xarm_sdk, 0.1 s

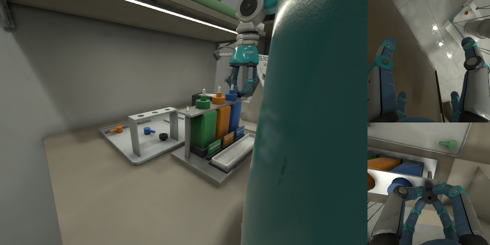R 213 -581 150, 2 1 -100, -77 -64 -2, 20, tips 0 -16 122, 18 0 123, 0 18 123, -16 0 123. L 359 397 277, 0 0 -100, 0 -100 0, 126, tips 0 73 123, 73 0 123, 0 -73 123, -73 0 123. Base. Head -60 20. Camera 123 -80 222, 47 -81 -35, -86 -51 0
right.set_servo_cartesian([212.9, -581.4, 149.9, -178.7, -0.1, -49.9])
right.set_gripper_position(136)
right.move_thumb(0.0, -15.6, 122.4)
right.move_index(17.6, 0.0, 122.5)
right.move_middle(0.0, 18.0, 122.8)
right.move_ring(-16.1, 0.0, 122.5)
left.set_servo_cartesian([358.5, 397.1, 277.5, -180.0, 0.2, -0.1])
left.set_gripper_position(850)
left.move_thumb(0.0, 72.7, 123.1)
left.move_index(72.8, 0.0, 123.1)
left.move_middle(0.0, -72.8, 123.1)
left.move_ring(-72.8, 0.0, 123.1)
base.move(0.0, 0.0, 0.0)
head.move(-59.5, 20.5)

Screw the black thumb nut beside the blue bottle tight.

right.set_servo_cartesian([213.3, -581.4, 150.9, -178.9, 0.4, -77.5])
right.set_gripper_position(39)
right.move_thumb(0.0, -1.6, 114.8)
right.move_index(-4.2, 0.0, 110.3)
right.move_middle(0.0, -5.4, 109.5)
right.move_ring(4.8, 0.0, 110.3)
left.set_servo_cartesian([358.5, 397.1, 277.8, -180.0, 0.2, -0.1])
base.move(-0.1, 0.0, 0.0)
